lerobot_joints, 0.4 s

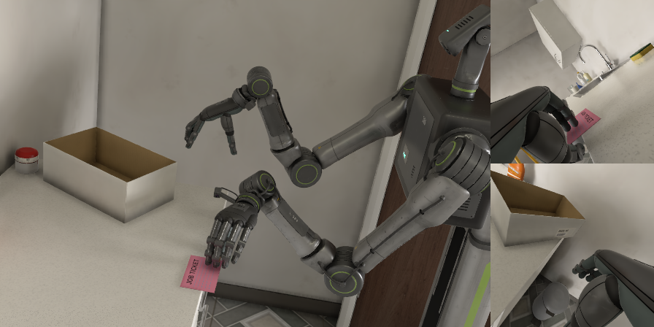R joints 51 -6 104 -10 -116 11, 703 -91 91, 0 0 -100, 100 0 0, 114, tips 18 -13 147, 25 124 148, 5 125 149, -15 125 145, -33 123 122. L joints 25 -7 107 -81 -93 49, 616 379 8, 14 61 -78, -19 -76 -62, 31, tips 18 -32 148, 25 -80 149, 5 -80 149, -15 -80 145, -33 -83 130. Torso joints 688. Camera 545 1534 783, 3 -91 -41, -99 -9 14
{"right_j1.pos": 50.7, "right_j2.pos": -5.5, "right_j3.pos": 103.8, "right_j4.pos": -9.6, "right_j5.pos": -115.6, "right_j6.pos": 11.1, "right_grip.pos": 100, "right_thumb_x.pos": 17.7, "right_thumb_y.pos": -12.6, "right_thumb_z.pos": 147.0, "right_index_x.pos": 25.1, "right_index_y.pos": 124.1, "right_index_z.pos": 148.4, "right_middle_x.pos": 4.7, "right_middle_y.pos": 124.6, "right_middle_z.pos": 149.1, "right_ring_x.pos": -14.9, "right_ring_y.pos": 125.1, "right_ring_z.pos": 144.7, "right_little_x.pos": -33.4, "right_little_y.pos": 122.9, "right_little_z.pos": 122.4, "left_j1.pos": 25.1, "left_j2.pos": -7.4, "left_j3.pos": 106.5, "left_j4.pos": -80.7, "left_j5.pos": -93.2, "left_j6.pos": 48.8, "left_grip.pos": 27, "left_thumb_x.pos": 17.9, "left_thumb_y.pos": -31.6, "left_thumb_z.pos": 148.2, "left_index_x.pos": 24.8, "left_index_y.pos": -79.6, "left_index_z.pos": 149.3, "left_middle_x.pos": 5.1, "left_middle_y.pos": -80.4, "left_middle_z.pos": 149.0, "left_ring_x.pos": -14.8, "left_ring_y.pos": -80.0, "left_ring_z.pos": 144.8, "left_little_x.pos": -32.9, "left_little_y.pos": -82.9, "left_little_z.pos": 130.2, "t1.pos": 687.8}

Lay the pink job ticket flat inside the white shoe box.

{"right_j1.pos": 50.7, "right_j2.pos": -5.5, "right_j3.pos": 103.9, "right_j4.pos": -9.6, "right_j5.pos": -115.7, "right_j6.pos": 11.1, "right_grip.pos": 100, "right_thumb_x.pos": 17.7, "right_thumb_y.pos": -12.6, "right_thumb_z.pos": 147.0, "right_index_x.pos": 25.1, "right_index_y.pos": 124.1, "right_index_z.pos": 148.4, "right_middle_x.pos": 4.7, "right_middle_y.pos": 124.6, "right_middle_z.pos": 149.1, "right_ring_x.pos": -14.9, "right_ring_y.pos": 125.1, "right_ring_z.pos": 144.7, "right_little_x.pos": -33.4, "right_little_y.pos": 122.9, "right_little_z.pos": 122.4, "left_j1.pos": 28.5, "left_j2.pos": -6.7, "left_j3.pos": 95.7, "left_j4.pos": -90.9, "left_j5.pos": -99.0, "left_j6.pos": 58.5, "left_grip.pos": 13, "left_thumb_x.pos": 19.2, "left_thumb_y.pos": -45.3, "left_thumb_z.pos": 144.9, "left_index_x.pos": 24.8, "left_index_y.pos": -71.1, "left_index_z.pos": 147.8, "left_middle_x.pos": 5.1, "left_middle_y.pos": -76.6, "left_middle_z.pos": 147.8, "left_ring_x.pos": -14.8, "left_ring_y.pos": -78.2, "left_ring_z.pos": 144.8, "left_little_x.pos": -32.8, "left_little_y.pos": -81.2, "left_little_z.pos": 130.2, "t1.pos": 687.8}
